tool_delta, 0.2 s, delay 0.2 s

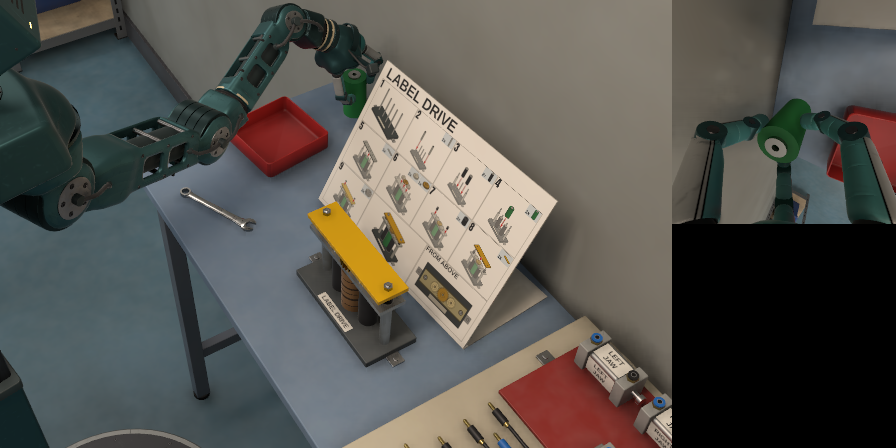R 42 1146 1428, 27 93 26, -93 32 -19, 43, tips 0 -29 152, 26 15 152, -26 15 152. Base. Camera 1263, 0 74 68, 100 -1 0

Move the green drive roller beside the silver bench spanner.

R499510477500500500485t500514495i480488491m518489491
